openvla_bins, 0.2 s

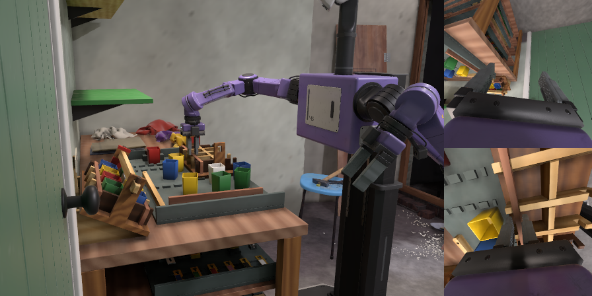R -125 16 1619, -1 97 22, 94 -7 33, 20. L 307 67 875, -57 79 23, -8 22 -97, 94. Base. Camera 470, 1 -97 -23

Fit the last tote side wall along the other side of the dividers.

133 121 100 127 150 134 55 128 128 128 128 128 128 255 128 128 128
